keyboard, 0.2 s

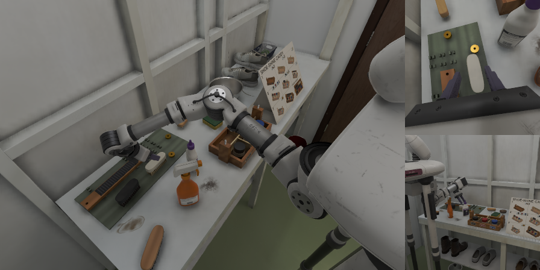R -227 695 595, 33 82 47, 83 -1 -56, 54. Base. Camera 795, -2 70 71, 100 3 0

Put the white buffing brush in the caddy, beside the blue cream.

> d3 f17 w2
